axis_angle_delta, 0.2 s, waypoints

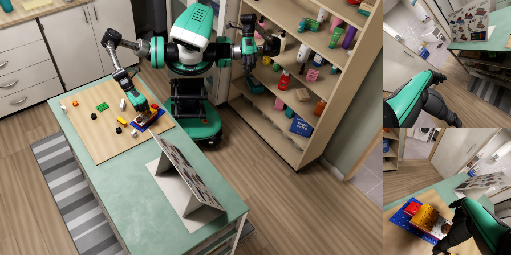R 567 -269 103, 1 -1 -100, 66 75 0, 71, tips 15 -12 123, 15 106 124, 7 43 74, -10 40 66, -21 39 60. L 421 276 276, 1 0 -100, -100 0 -1, 96, tips 15 12 123, 21 -106 124, 4 -106 125, -13 -107 122, -28 -104 102. Base. Camera 1761 -92 1412, -63 5 -78, 6 100 1

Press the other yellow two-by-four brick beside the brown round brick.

right position: -0.1 -2.6 -0.1; rotation: -0.70 -0.70 -0.14 9.6; gripper: 6.0; thumb: 0.0 0.7 0.1; index: 0.0 -0.8 0.2; middle: 0.0 0.0 0.0; ring: 0.0 0.0 0.0; little: 0.0 0.0 0.0
left position: 0.0 0.0 0.0; rotation: -0.86 0.50 0.11 0.1; thumb: 0.0 0.0 0.0
base: 0.0 0.0 0.0
